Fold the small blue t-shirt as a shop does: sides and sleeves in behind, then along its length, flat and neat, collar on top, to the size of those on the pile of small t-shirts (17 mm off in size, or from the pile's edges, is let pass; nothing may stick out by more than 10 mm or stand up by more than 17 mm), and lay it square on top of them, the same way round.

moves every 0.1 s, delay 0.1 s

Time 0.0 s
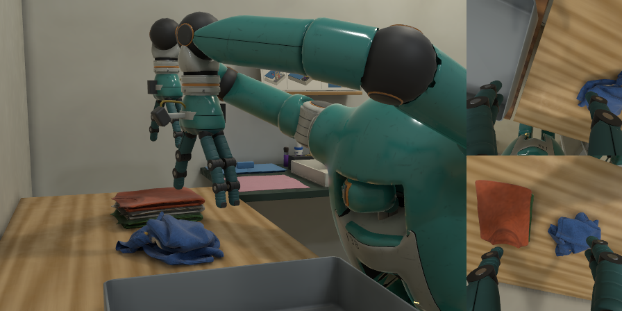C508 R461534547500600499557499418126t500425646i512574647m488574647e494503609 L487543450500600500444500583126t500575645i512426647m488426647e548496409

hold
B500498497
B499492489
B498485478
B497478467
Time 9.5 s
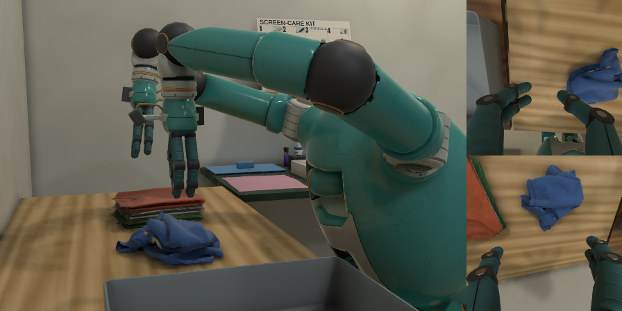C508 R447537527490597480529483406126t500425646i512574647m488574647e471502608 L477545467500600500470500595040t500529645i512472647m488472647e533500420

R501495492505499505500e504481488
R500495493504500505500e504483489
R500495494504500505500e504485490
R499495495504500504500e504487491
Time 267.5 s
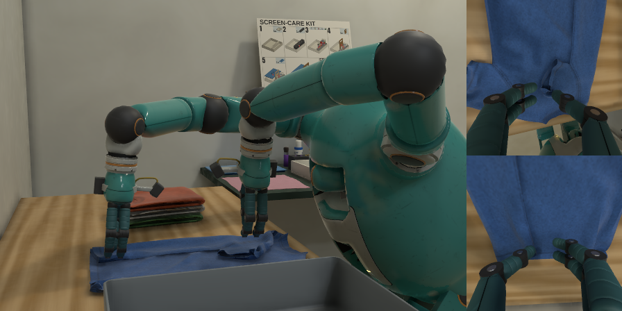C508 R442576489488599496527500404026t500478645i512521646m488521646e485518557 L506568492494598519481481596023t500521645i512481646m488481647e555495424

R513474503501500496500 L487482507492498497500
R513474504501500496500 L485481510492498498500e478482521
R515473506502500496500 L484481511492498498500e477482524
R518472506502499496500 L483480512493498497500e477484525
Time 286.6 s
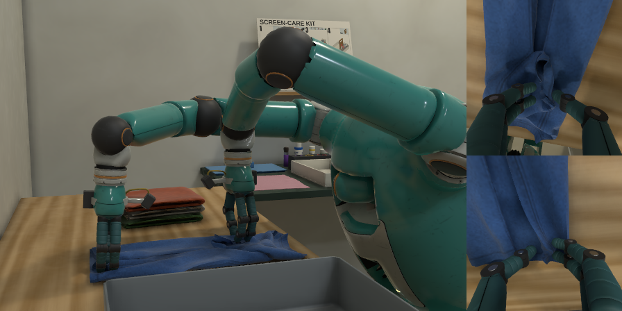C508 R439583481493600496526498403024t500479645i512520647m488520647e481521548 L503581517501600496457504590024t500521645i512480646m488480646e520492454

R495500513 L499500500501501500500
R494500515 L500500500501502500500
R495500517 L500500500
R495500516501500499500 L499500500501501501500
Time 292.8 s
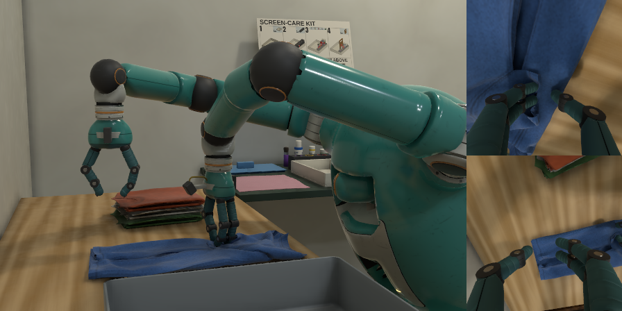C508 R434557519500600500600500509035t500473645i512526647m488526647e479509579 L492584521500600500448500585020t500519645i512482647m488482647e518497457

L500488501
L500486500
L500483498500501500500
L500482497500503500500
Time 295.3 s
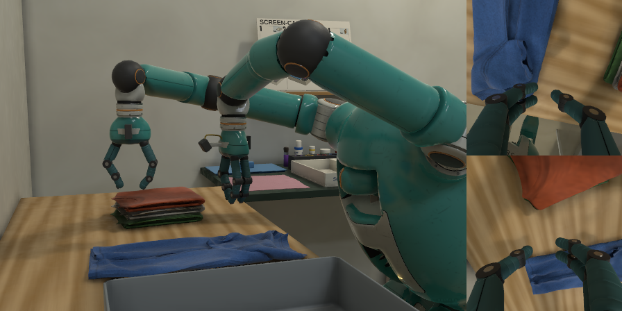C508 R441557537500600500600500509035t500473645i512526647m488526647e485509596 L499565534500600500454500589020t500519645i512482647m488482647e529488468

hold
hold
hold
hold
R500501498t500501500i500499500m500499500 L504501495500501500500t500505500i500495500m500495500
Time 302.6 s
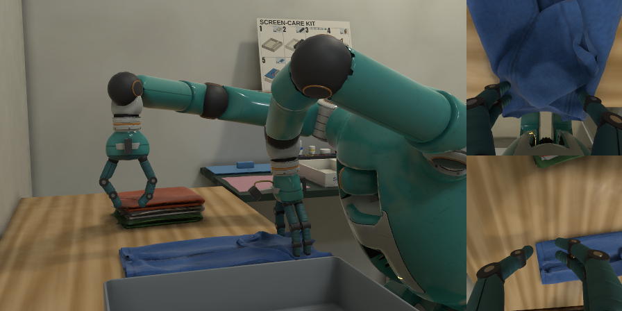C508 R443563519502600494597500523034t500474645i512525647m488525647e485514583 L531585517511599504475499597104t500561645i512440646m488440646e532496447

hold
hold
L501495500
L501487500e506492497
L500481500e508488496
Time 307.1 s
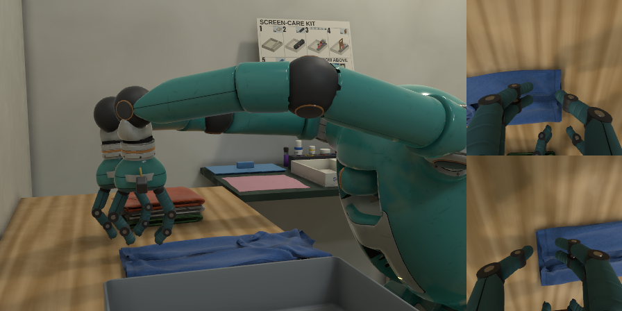C508 R443576505509599493595493530034t500474645i512525647m488525647e488522565 L457572477503599511402505480034t500526645i512475646m488475647e527505451

R500505495 L481518496501489499500
R500503497499500499500 L488511499
L496503500500498500500
R500499500500500500500
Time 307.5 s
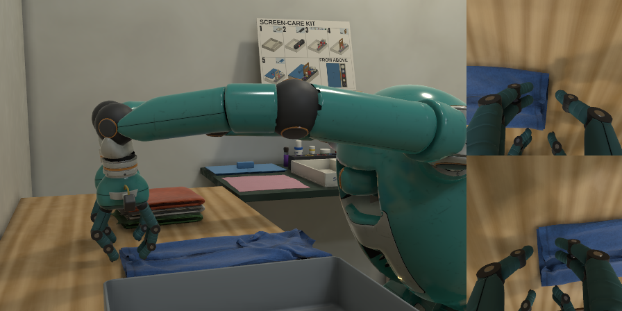C508 R443577504510599492595493530034t500474645i512525647m488525647e489523563 L452577476503599512405507470034t500526645i512475646m488475647e523512457

hold
R500501500 L500501499
R500507501 L502506500499500500500
R499512501501500500500 L503512501
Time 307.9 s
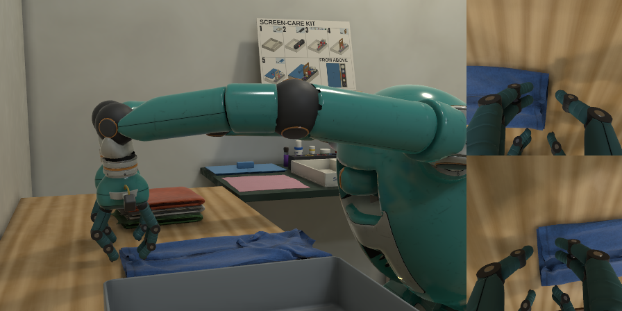C508 R443578504510599492595493530034t500474645i512525647m488525647e489523563 L452578476503599512405507470034t500526645i512475646m488475647e523512456

R499513500 L503513501499500500500
R500511499501500501500 L503511501499500500500
R500509500 L502509501
R500508501 L500508500
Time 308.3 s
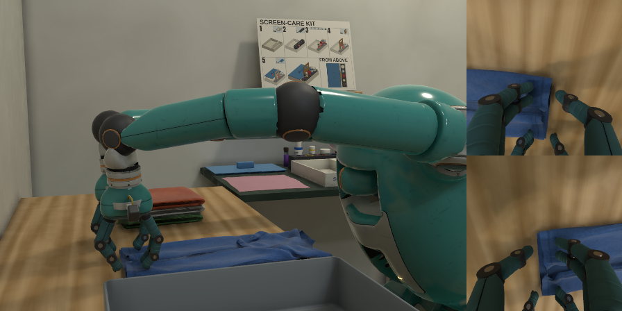C508 R443583504509599494595493530034t500474645i512525647m488525647e489526562 L454583477503599511405506470034t500526645i512475646m488475647e524513455

R500507500 L499507500
R500506500 L500506500
R500504499 L500504500
R500503500 L500503500
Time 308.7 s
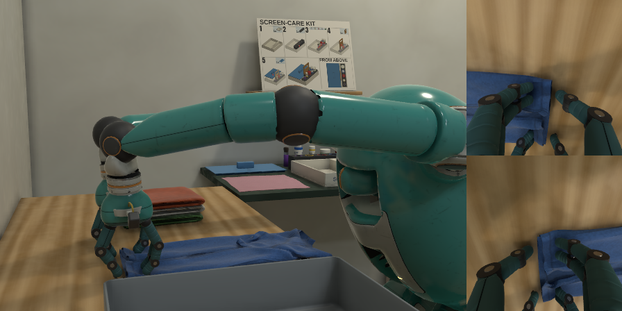C508 R443585504509599494595493530033t500474645i512525646m488525647e489527562 L453585477503599511405506470034t500526645i512475646m488475647e523515455

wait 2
Ri500501500 Li500500501
Rt500499500
Rt500504500i500496500m500495499 Lt500496500i500503501m500504500
R501503500m500494499 L501501500t500495500i500504500m500505500
R502502500t500504500e499497503 L502501500i500505500m500505500
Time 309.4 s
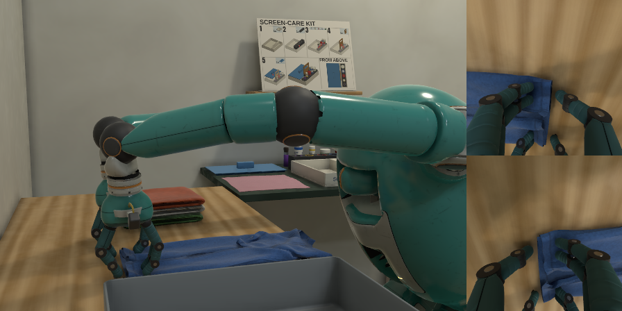C508 R443585504509599494595494530031t500475645i512524646m488523647e489527563 L454585477504599511405507470031t500524645i512476647m488477647e523515455

R502502501t500504500i500496500m500495500 L502502500t500495500i500505500m500505500
R503502501t500504500i500496500 L502501500t500495500i500505500m500505500
R503502501t500504500i500496500m500496500 L502501501t500495500i500505500m500505500
R502502501t500504500i500497500m500496500 Lt500495500i500504500m500505500
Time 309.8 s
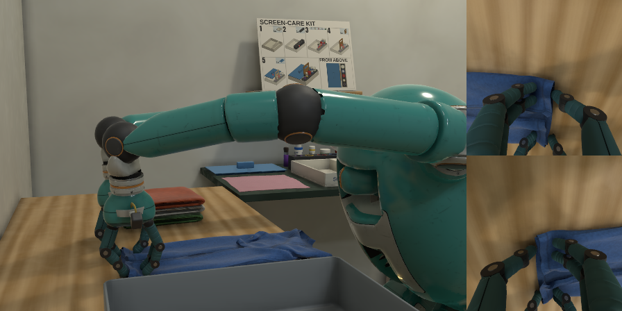C508 R444585504509599494595493530021t500480645i512519646m488517646e488526565 L455585477504599511405507470019t500518645i512481646m488483647e524514454

R502501501t500504500i500497501m500496500 L502501500t500495500i500505500m500505500
R502501500t500504500i500497501m500496500 L502501500t500495500m500505500
R502501500t500504500i500497501m500496500 L502501501t500495500i500504500m500505500
R502501501t500504500i500496500m500496500 L502501501t500495500i500504500m500506500
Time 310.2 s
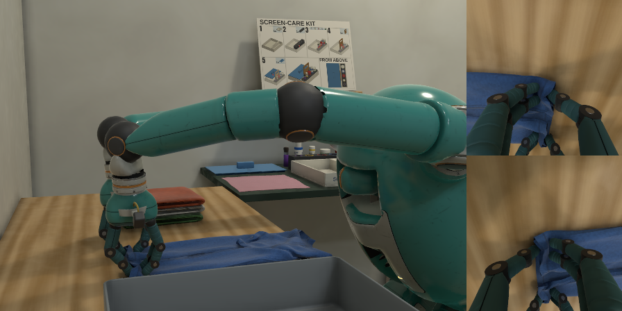C508 R445585505509599494595493530012t500485645i512515646m488513646e488526566 L456585477504599511405507470009t500512645i512486646m488488647e525513453

R502501501t500505500i500496500m500495500 L503501501t500495500i500504500m500506500
R502501501t500505500i500496500m500495500 Lt500495500i500504501m500506500
Rt500505500i500496501m500495500 L501501500t500495500i500504501m500506500
Rt500506500i500496501m500495500 Lt500494499i500505500m500507499
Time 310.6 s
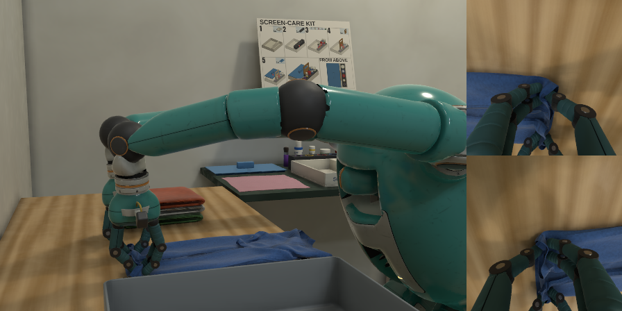C508 R446585505509599494595493530003t500489646i512511646m488509647e487526568 L457585478503599511405506470000t500509646i512490647m488493648e525512452

R500502500t500506499i500496500m500494499 Lt500498499i500506500
Rt500507499i500494500m500493499 L500502500i500507499m500504498
Rt500503499m500493499 Lt500490496i500506497m500508496
Rt500507497i500496499m500495498 Lt500483493i500509495m500512494
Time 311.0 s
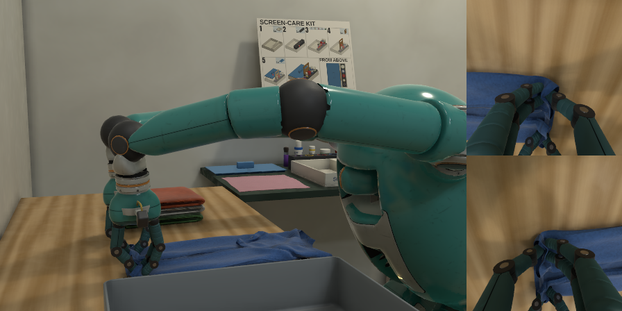C508 R447585505509599494595493530000t500490647i512508648m488506648e487526568 L457585478503599511405506470000t500509647i512492647m488495648e525512452

Rt500514494i500491496m500489495 Lt500479489i500513493m500516492
Rt500520490i500487493m500485492 Li500513494
Rt500521489i500486493m500484492 Lt500481490
Rt500520490i500487494
R499501500 L500500500
R500497500500500501500 L500497500
R501493501499500502500 L501492500499500501500
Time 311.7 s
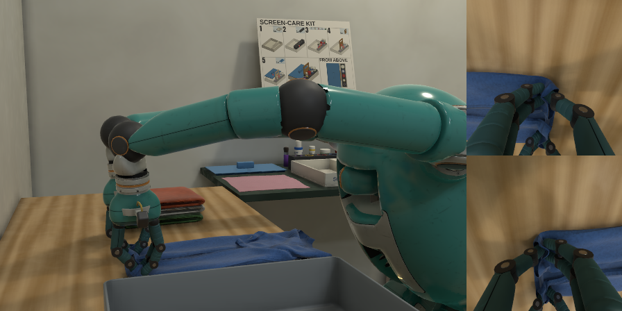C508 R447585505509599494595493530000t500493646i512506646m488506648e487526568 L457585478503599511405506470000t500507646i512493646m488495648e525512452

R502489501499500502500 L502488501499500502500
R502486502499500502500 L503486501499500503500
R503485501499500502500 L503486501
R504486501499500502500 L503485501500500502500e507485496
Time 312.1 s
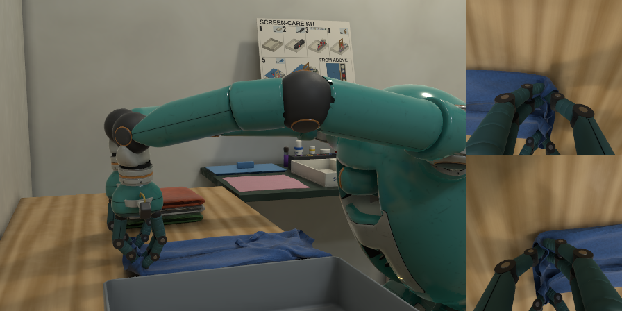C508 R447580506506600492595497530000t500493646i512506646m488506648e486523572 L458580478500600509405503470000t500507646i512493646m488495647e527507449

R505485501499500503500e498488510 L505485502499500503500
R506484502499500504500 L506484502499500504500
R507482503499500504500 L507482502499499504500
R508483503499501503500 L508483502499500503500
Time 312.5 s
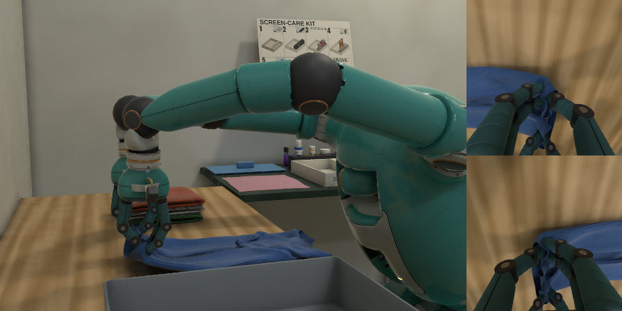C508 R450573506501600491595502530000t500493646i512506646m488506648e485518577 L460573479496600508405498470000t500507646i512493646m488495647e531499447

R509481503499501503500 L509482503499500504500
R510481504499500504500 L510481503499500504500
R511479504499500504500 L512480503499500503500
R511480504499500503500 L511480504499500503500
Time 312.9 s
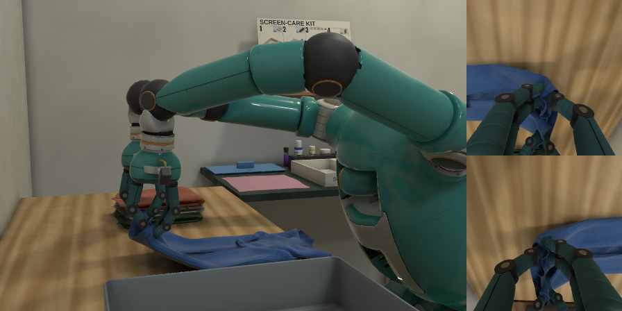C508 R453565507495599489595508530000t500493646i512506646m488506648e485513583 L464565480490599506405492470000t500507646i512493646m488495647e536492443

R507488502499500502500 L507487503
R502496501
hold
L500501499500500500500
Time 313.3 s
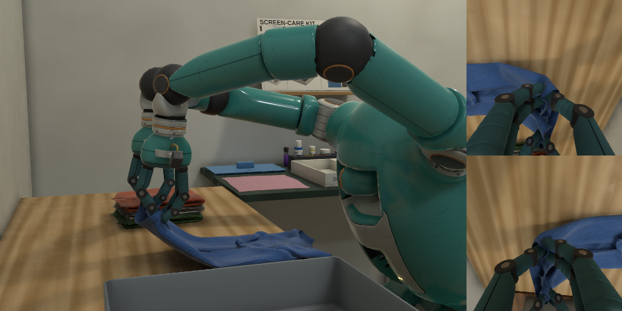C508 R456561508493599488595511529000t500493646i512506646m488506648e485511585 L466561481488599506405490470000t500507646i512493646m488495647e538490442

L500500500
hold
hold
hold
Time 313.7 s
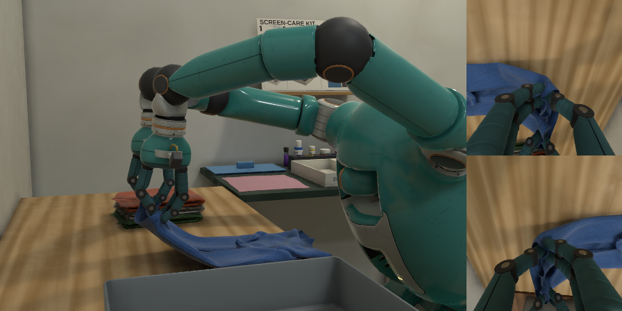C508 R456561508493599488595510529000t500493646i512506646m488506648e485511585 L466561481488599506405490470000t500507646i512493646m488495647e538490442

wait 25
R501499500 L501499500
R508492503500500503500 L508492502499500503500
R515484506499500505500e502486514 L515484504498499505500
R519480507498500506500 L520480506498499506500
R519481507498500505500 L520481506498500505500
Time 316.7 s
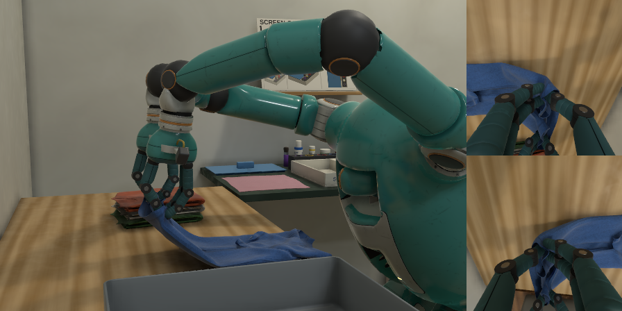C508 R460556510488598487594515529000t500493646i512506646m488506648e486507590 L470557482483598504406485469000t500507646i512493646m488495647e543484440

R519484506498500505500 L519484506498500505500
R519486507498501505500 L519486506499500505500
R519488507498501505500 L520488506499500505500e515494489
R520489507499500505500 L521490506498500505500e512500487
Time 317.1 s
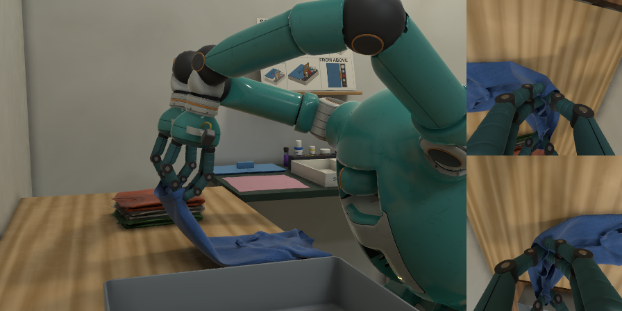C508 R468550512480597484593524528000t500493646i512506646m488506648e487503596 L479550484475597501408476470000t500507646i512493646m488495647e551479436

R520492507499500505500 L520492506498500505500e511502487
R520493507498500505500 L520493506499499505500e510503488
R520494507498500505500 L521494506499499505500e509504488
R521495507499500505500 L521495507498500505500e507504490
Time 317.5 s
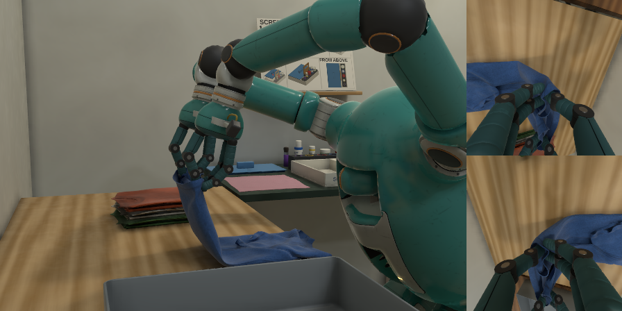C508 R477546515472594482591532527000t500493646i512506646m488506648e488500601 L487546487467594499410468470000t500507646i512493646m488495647e555480431

R521496507499501505500 L521496507498500505500e506504491
R521496507498501505500 L521496506498500505500e505505492
R521496507498500505500 L522496506498500505500e504504493
R522497508499500505500 L522497507499499505500
